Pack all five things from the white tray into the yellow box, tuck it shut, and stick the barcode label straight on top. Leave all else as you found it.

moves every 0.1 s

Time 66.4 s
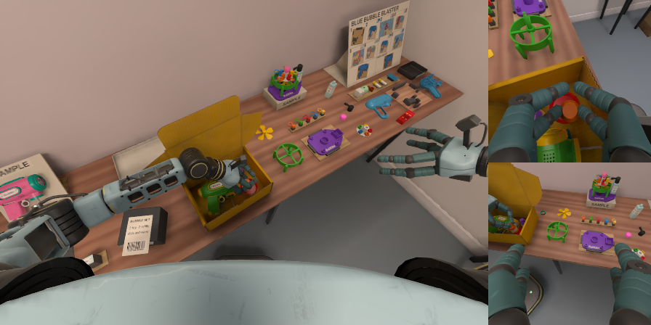C560 R593602317451564559577500564112t519434631i519566631m481566631r481434631e604593215 L502653322567573514521499402007t519514630i519490628m481483631r481518631e404600270 E500560

L505522507t500494498i500508497m500515494r500484494
L501516503t500488495i500516492m500522490r500478490
L500510501t500491497i500513494m500519492r500481492
L499505500t500503500i500498500m500509496r500491496
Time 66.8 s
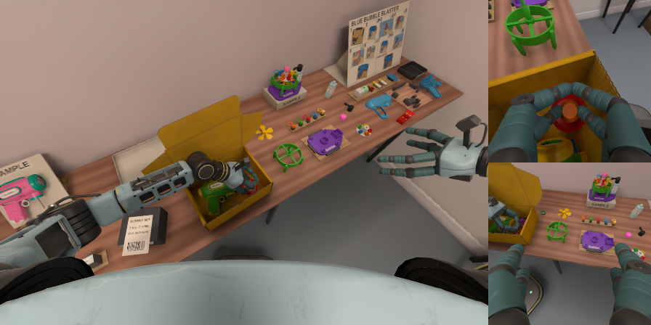C560 R593602317451564559577500564112t519434631i519566631m481566631r481434631e604593215 L504660324566573515522500403000t519508627i519496626m481484630r481516630e408602271 E500560

L499502500t500512503i500485505m500497500r500503500
Lt500515504i500481506m500493501r500507501
Lt500512503i500483504m500492501r500507501
Lm500493501r500506501
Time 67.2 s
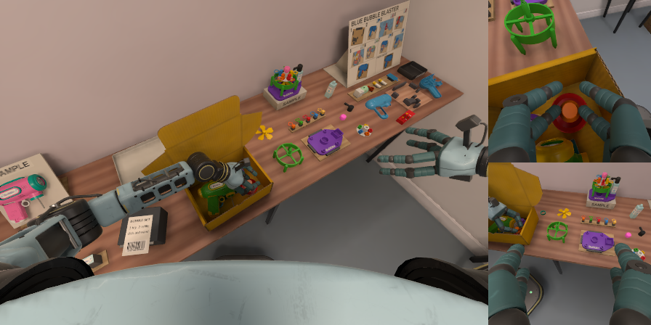C560 R593602318451564559577500564112t519434631i519566631m481566631r481434631e604593215 L504661325566573515522500403024t519522631i519481631m481479631r481521631e408602271 E500560

Lm500497500r500503500
L499500499r500501500
hold
hold
L497500499
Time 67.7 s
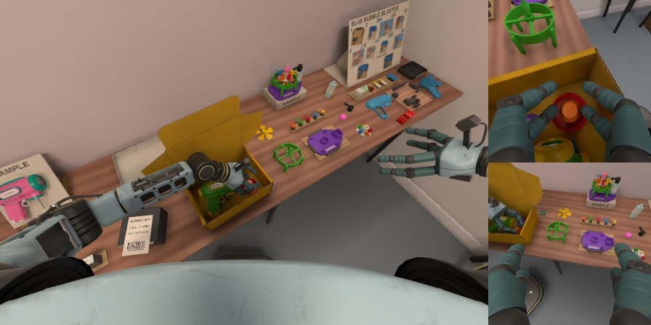C560 R593602318451564559577500564112t519434631i519566631m481566631r481434631e604593215 L504661325566573515522500403031t519524631i519476631m481476631r481524631e408603271 E500560

hold
hold
hold
hold
L498493499
